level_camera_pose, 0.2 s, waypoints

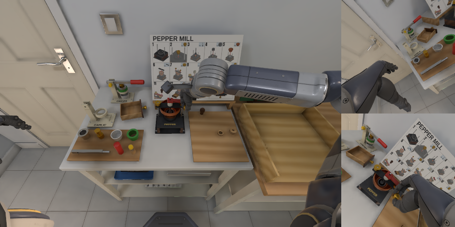R 61 404 390, 0 100 -2, -16 2 99, 11, tips 15 33 124, 24 59 126, 6 59 125, -10 42 56, -22 42 51. L -477 382 218, 0 100 0, 0 0 -100, 96, tips 15 12 123, 21 -106 124, 4 -106 125, -13 -107 122, -28 -104 102. Base. Head 0 49. Camera 579, 0 75 66, 100 0 0
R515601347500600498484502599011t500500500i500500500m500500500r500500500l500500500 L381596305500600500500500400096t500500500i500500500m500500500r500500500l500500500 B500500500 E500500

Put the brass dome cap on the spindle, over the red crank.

R503592361499600500482500598000t502514496i498491497m500493497r501499501l501499501 L381596304 E501500
